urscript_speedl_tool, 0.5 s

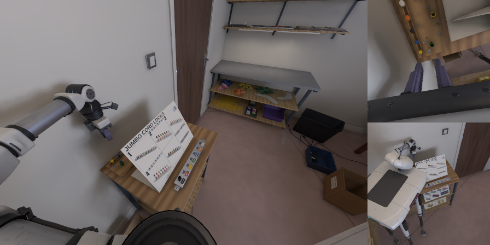R -362 440 395, 1 100 -1, 84 -1 -54, 24. Base. Camera 677, 0 66 75, 100 0 0

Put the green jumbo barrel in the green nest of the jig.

speedl(in_tool([-0.020, 0.017, 0.224, 0.00, 0.01, -0.47]), a=5)
rq_move(198)
set_base([0.000, 0.000, 0.000])
